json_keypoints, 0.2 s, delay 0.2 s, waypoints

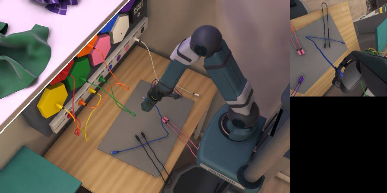R 478 -18 265, 45 -58 -68, 16 80 -58, 0, tips 18 36 106, 18 57 108, 6 45 63. Base. Camera 95 682 1493, 27 -48 -83, -86 -51 1
{"arm": {"points": [424.3, 51.7, 346.3, 476.5, -26.0, 270.5, 479.7, -9.9, 258.9], "thumb": [17.9, 35.7, 105.6], "index": [18.4, 56.9, 107.9], "middle": [6.5, 44.8, 63.0]}, "base": [0.0, 0.0, 0.000]}

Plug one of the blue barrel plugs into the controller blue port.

{"arm": {"points": [486.4, 5.2, 386.8, 540.0, -74.1, 313.6, 541.1, -57.9, 299.9], "thumb": [19.9, 52.8, 95.7], "index": [22.5, 39.6, 95.8], "middle": [6.5, 44.1, 63.6]}, "base": [-0.2, 0.0, 0.000]}
